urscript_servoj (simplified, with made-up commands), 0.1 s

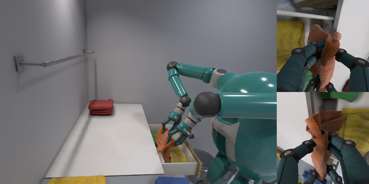R joints 93 68 -120 142 20 -59 -62, 355 -188 835, 48 15 -86, -87 -2 -49, 5, tips 0 -18 145, 12 4 147, -12 5 147. L joints 100 11 -103 111 -131 82 135, 353 -79 832, 53 -3 -85, 85 6 53, 6, tips 0 24 144, 12 0 146, -12 1 146. Torso joints 478. Base. Camera 668 642 1356, -13 -95 -29, -99 12 6
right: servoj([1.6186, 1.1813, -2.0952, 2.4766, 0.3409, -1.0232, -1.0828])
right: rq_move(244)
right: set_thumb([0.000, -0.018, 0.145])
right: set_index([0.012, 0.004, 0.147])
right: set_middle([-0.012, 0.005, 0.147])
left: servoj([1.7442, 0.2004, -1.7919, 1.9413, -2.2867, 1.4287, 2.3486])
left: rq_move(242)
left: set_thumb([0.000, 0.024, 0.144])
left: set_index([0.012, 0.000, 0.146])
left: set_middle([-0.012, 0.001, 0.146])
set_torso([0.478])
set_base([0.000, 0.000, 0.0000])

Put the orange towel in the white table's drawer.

right: servoj([1.5187, 1.1439, -2.0828, 2.4780, 0.1597, -1.1421, -1.0162])
right: rq_move(254)
right: set_thumb([0.000, 0.000, 0.137])
right: set_index([0.012, -0.011, 0.139])
right: set_middle([-0.012, -0.009, 0.140])
left: servoj([1.7325, 0.1500, -1.8461, 1.9333, -2.3789, 1.4895, 2.4169])
left: rq_move(255)
left: set_thumb([0.000, 0.008, 0.139])
left: set_index([0.012, 0.011, 0.140])
left: set_middle([-0.012, 0.013, 0.140])
set_base([0.000, 0.000, -0.0001])
